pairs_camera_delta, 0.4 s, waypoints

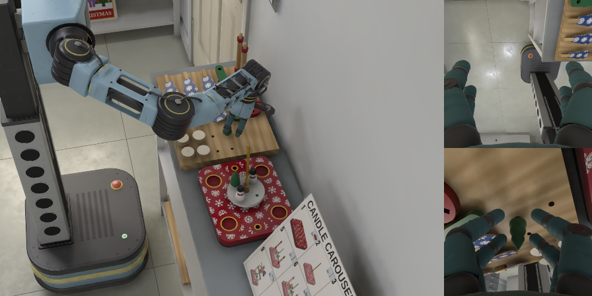R 37 -67 1908, -24 59 78, -27 73 -63, 31, tips 19 -24 131, 19 24 131, -19 23 131, -19 -23 131. L -155 -560 1995, -4 65 76, 23 75 -63, 112, tips 19 66 131, 19 -66 131, -19 -66 131, -19 66 131. Base. Camera 1475, 4 -65 -76

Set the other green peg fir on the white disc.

R: position x=-1 y=+3 z=+4 rotation rx=+0.0 ry=+0.1 rz=-0.1 thumb thumb_x=+0 thumb_y=+0 thumb_z=+0 index index_x=+0 index_y=+0 index_z=+0 middle middle_x=+0 middle_y=-1 middle_z=+0 ring ring_x=+0 ring_y=+1 ring_z=+0 | L: position x=+0 y=+0 z=+0 rotation rx=+0.0 ry=+0.0 rz=+0.0 | base forward=+0 left=+0 turn_left=+0.0
